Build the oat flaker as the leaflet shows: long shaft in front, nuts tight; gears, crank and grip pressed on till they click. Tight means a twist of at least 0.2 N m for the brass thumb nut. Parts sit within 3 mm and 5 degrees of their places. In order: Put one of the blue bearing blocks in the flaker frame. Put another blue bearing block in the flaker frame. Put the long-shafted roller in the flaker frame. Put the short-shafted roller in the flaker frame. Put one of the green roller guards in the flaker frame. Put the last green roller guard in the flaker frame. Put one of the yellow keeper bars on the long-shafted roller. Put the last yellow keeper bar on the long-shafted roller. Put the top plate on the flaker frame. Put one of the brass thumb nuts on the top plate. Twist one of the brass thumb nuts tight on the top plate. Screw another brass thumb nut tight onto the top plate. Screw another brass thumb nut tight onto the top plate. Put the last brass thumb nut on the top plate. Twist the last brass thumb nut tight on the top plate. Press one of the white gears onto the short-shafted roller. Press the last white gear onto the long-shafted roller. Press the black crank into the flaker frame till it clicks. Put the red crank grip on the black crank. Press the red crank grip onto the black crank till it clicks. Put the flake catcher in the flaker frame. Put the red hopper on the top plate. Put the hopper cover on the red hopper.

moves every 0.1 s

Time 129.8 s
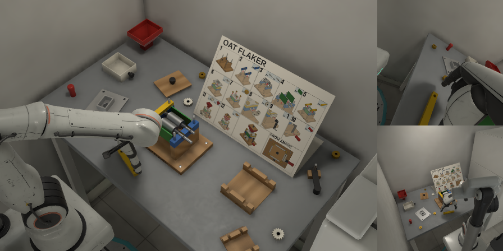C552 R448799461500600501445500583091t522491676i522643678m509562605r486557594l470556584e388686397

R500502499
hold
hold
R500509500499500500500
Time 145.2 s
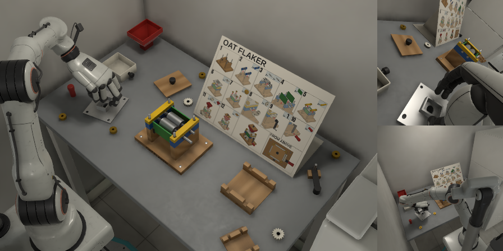C552 R422800523500600499591499458054t522529676i534604678m509604678r486557594l469555585e396693438

R500514499501499500500
R500512499
R500510498
R500506499
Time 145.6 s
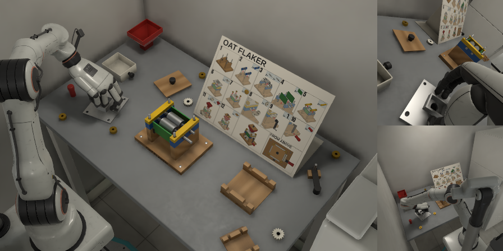C552 R422805523500600500591500458054t522529676i534604678m509604678r486557594l469555585e396694440

hold
R500499499
Rt500502500i500497500m500498500
Rt500504500i500495500m500495500
hold
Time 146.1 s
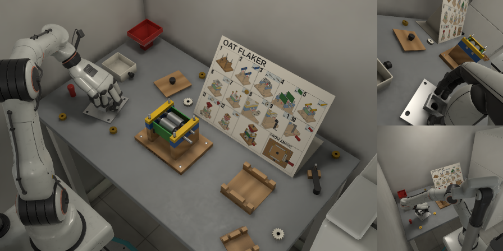C552 R421806523500600500591500458048t522532676i534600678m509601678r486557594l469555585e396694440

Rt500504500i500495500m500496500
Ri500495500m500496500
Rt500503500i500495500m500496500
Rt499503500i500495500m500496500
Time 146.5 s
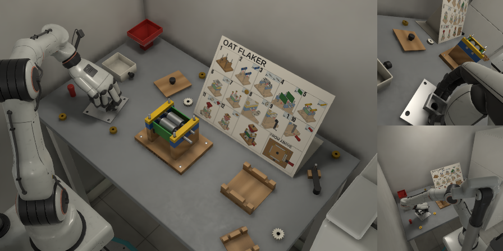C552 R422806523500600500591500458039t522535676i534595678m509596678r486557594l469555585e396694440

Rt499503500i500501500m500496500
Rt500499500i500501500m500495500
Rt500505499i499496499m500498499
Rt501516496i499489498m500493497r500500496l501501497
Rt502528492i498485496m500489495l501501496
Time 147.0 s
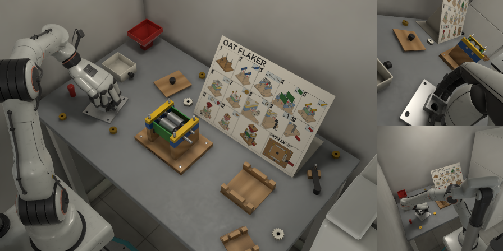C552 R421806523500600500591500458035t521537676i534593678m509593677r486557592l470556583e396694440

Rt503529492i498486496m499488495r500500496
Rt503529492i498485496m499487495r500500496l501501496
Rr500500496
Rr500501496l501501497
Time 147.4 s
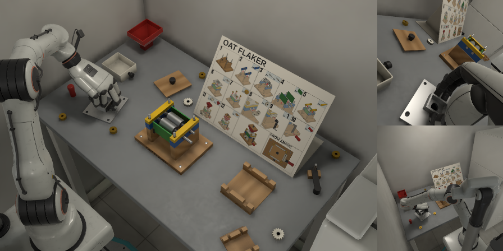C552 R421806523500600500591500458034t521538676i534593678m509593677r486557587l470557578e396694440

Rr500501496l500501497
hold
Rr499501496l500501497
R500497499
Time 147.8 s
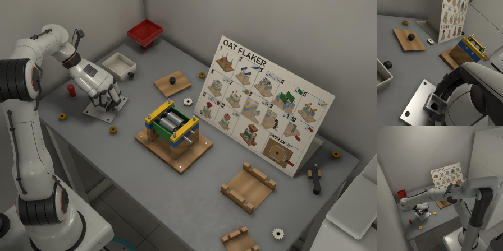C552 R421806523500600500591500458034t521538676i534593678m509593677r486558582l469558574e396694440

R501489499r500501497l500501497
R502478498500499500500
R508466494500494500500r500502498
R514458489500488500500
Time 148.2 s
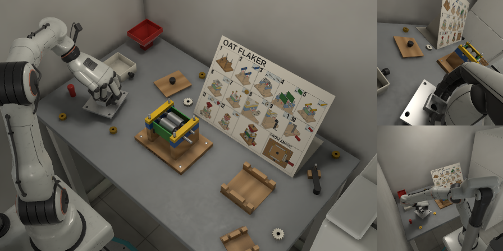C552 R423798522500600500593500462034t521538676i534593678m509593677r486559580l469559572e397692435

R518456486500484500500
R519455486500482500500
R520455486500482500500
R521455485500482500500
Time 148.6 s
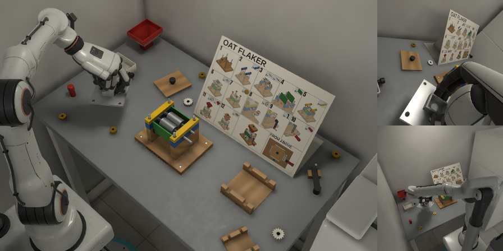C552 R432777516499600499600501491034t521538676i534593678m509593677r486560579l469559572e399686416

R522456484501482499500
R523459484501482499500
R526467482500482499500
R531475478500482500500
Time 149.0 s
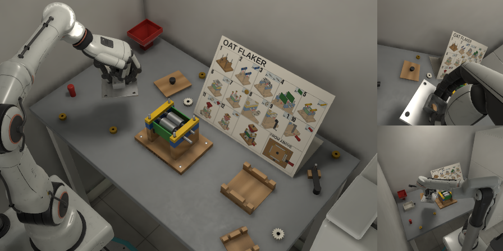C552 R441762510499600499599501515034t521538676i534593678m509593677r486560579l469559572e398685398

R536485475501482500500
R540492473501482499500
R541498472501482499500
R542500471501482499500
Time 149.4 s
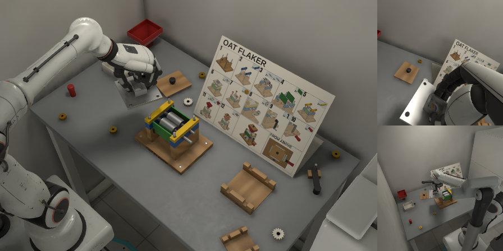C552 R460759498498600499589502545034t521538676i534593678m509593677r486560579l469559572e392687385

R540502473501483499500
R539505474500484499500
R537507475500485499500
R535508476501485499500
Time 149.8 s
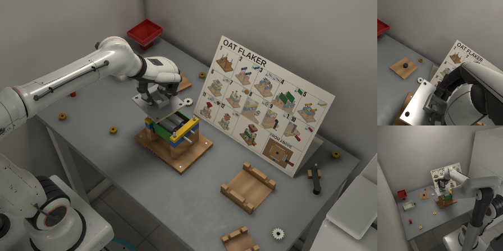C552 R477762487498600499575502566034t521538676i534593678m509593677r486560579l469559572e385688387

R531509479501487498500
R521512486500492498500
R512512492500496499500
hold
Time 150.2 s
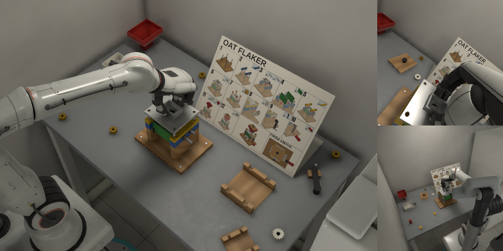C552 R485767482499600500567501574034t521538676i534593678m509593677r486560579l469559572e385687392

hold
hold
hold
R500499499
hold
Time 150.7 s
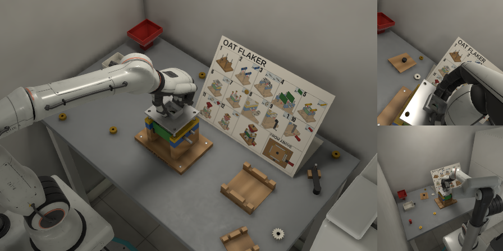C552 R485767482499600500567501574034t521538676i534593678m509593677r486560579l469559572e385687392

R500501499
R499503500500499501500
R499505500501499501500
R500504499
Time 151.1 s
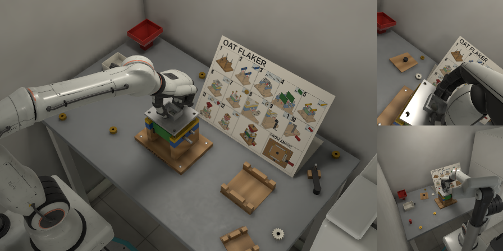C552 R485768482498600500566501575034t521538676i534593678m509593677r486560579l469559572e386687392

R499504499
R500504500
R500505500
R500504499
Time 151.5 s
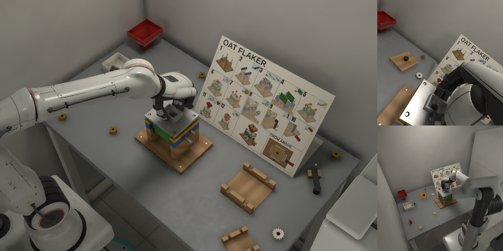C552 R485771482498600500566501575034t521538676i534593678m509593677r486560579l469559572e386687393

R499504499
R500504499
R500504500
R500504500
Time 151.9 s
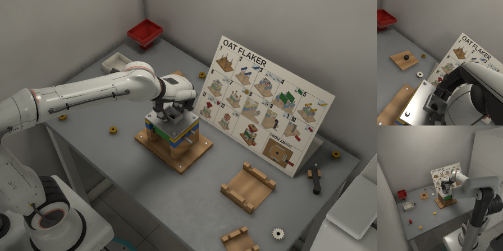C552 R485773482498600501566501575034t521538676i534593678m509593677r486560579l469559572e386687393

hold
R500498500
R500496499
hold
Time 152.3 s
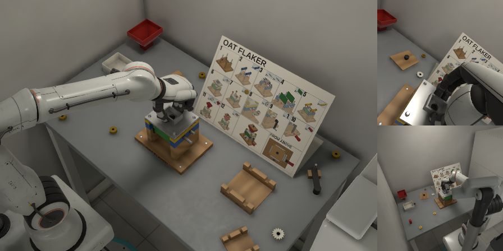C552 R485773482498600501566501575034t521538676i534593678m509593677r486560579l469559572e386687393

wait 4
R499497500
R499496500
R500498500i498484495m500488496r499501500
R500502500
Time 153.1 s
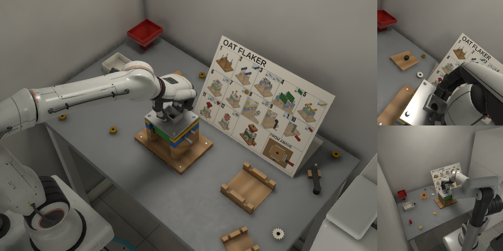C552 R484773482498600501566501575034t521538676i534593678m509593677r486560579l469559572e386687393

R500503500
hold
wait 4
R499499500
hold
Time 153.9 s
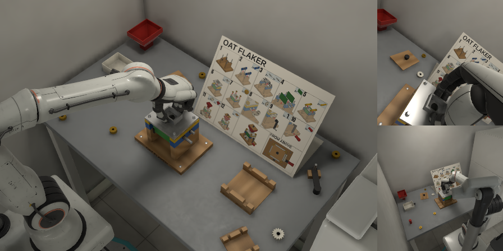C552 R484774482499600501567501575034t521538676i534593678m509593677r485561580l469559572e386687393

hold
R499500500t502519495i499490497m499492497
Rt501504499i500498499m500498499
Rt500499500i500501500m500501500
Rt500499500i500501500m500501500
Rt500499500i500502500m500502500
Rt500498500i500502500m500502500
Rt500493500i500508500m500507500r500499502l500499502
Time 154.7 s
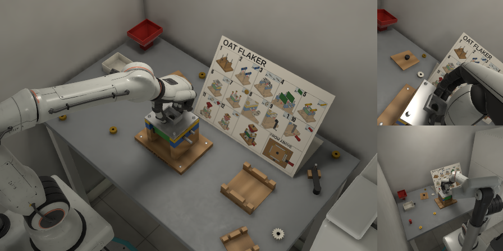C552 R484774482498600501566501575041t521534676i534597678m509597678r485561580l469559572e386687393

Rm500507500r500499505l501496504
Rt500496500r500498505l501497507
Rr500498509l501499504
Rt500501500l501500503
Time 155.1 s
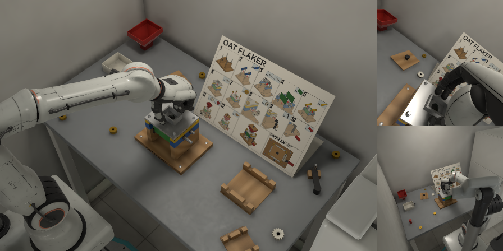C552 R484774482498600501566501575053t521529676i534603678m509603678r486558588l469556579e386687393

Rr500499507l501500502
Rr500500503l501500502
Rr500500503l500500502
Rl500500502
R500497499l500500503
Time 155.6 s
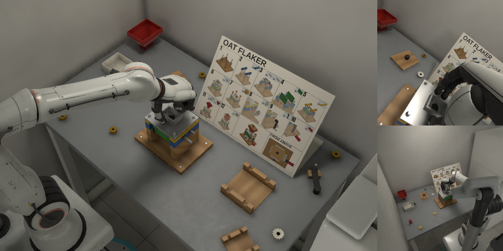C552 R484774482498600501566501575052t521530676i534603678m509603678r486558594l469556582e386687393

R500487499
R494478501501502500500t500503500i500496500m500496500l501500502
R478477505500507500500t500504500i500495500m500495500
R462482508499511500500t500504500i500495500
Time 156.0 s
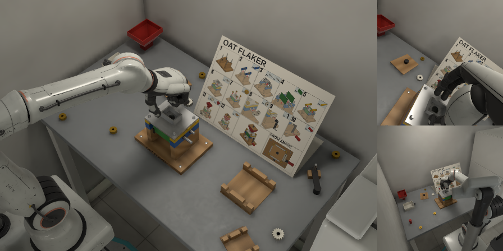C552 R480767483498600501570500572046t521532676i534600678m509600678r486558594l470556584e383688389

R453487510499512500500t500503500i500495500m500495500
R453491510500513501500t500503500i500495500m500496500
R453497510500513501500t500503500i500497500
R453503511499513501500t500503500
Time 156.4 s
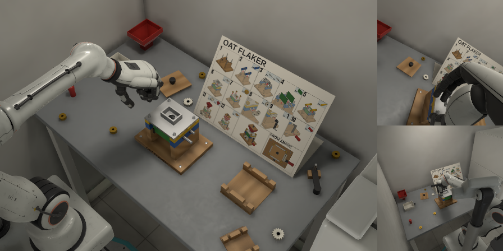C552 R460763487499600502583500556037t521536676i534594678m509595678r486558594l470555584e382691375

R456515511499514501500t500503499i499497499m500498499r500500499
R460528510499516501500t500499500i499500500m500499500
R466540508499516501500t500503500i500498500m500498500
R472546507499515501500t501514497i499494498m500494498r500500497l500501497
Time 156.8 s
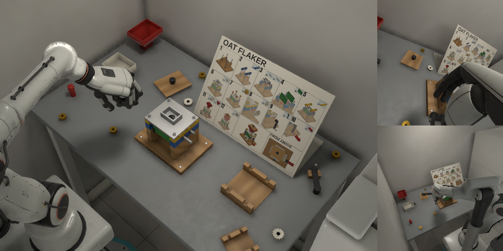C552 R441776492501600501595499532032t522539676i533592678m509593677r486558593l470556584e393690374

R476549506499514501500t502525493i499488496m499489496r500500496l501501496
R478548505499513501500t500497501i500503501m500503501r500500501l500500501
R483541504499510501500l500500502
R489532502500506501500
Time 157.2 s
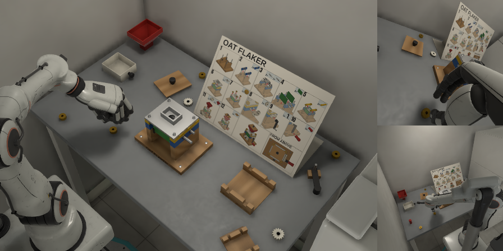C552 R432795494501600500599499515030t522542676i533593678m509593678r486557593l469556584e399686388

R495518500500503501500l501500501
R499506499l501499501
hold
hold
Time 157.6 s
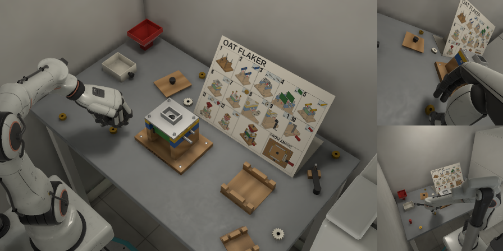C552 R432798494501600500599499514034t522539676i533594678m509594678r486557594l470555585e399686392

hold
hold
R500507500
R500514499
R500518499
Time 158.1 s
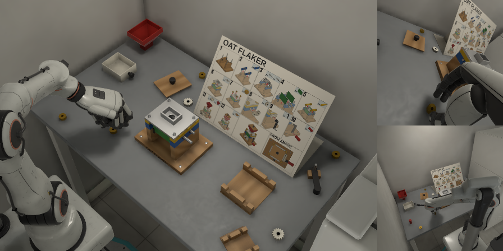C552 R432800494500600500599500514034t522539676i533594678m509594678r486557594l470555585e399686394

R500516500500499501500
R500514500
R500511499500500500500
R500507499
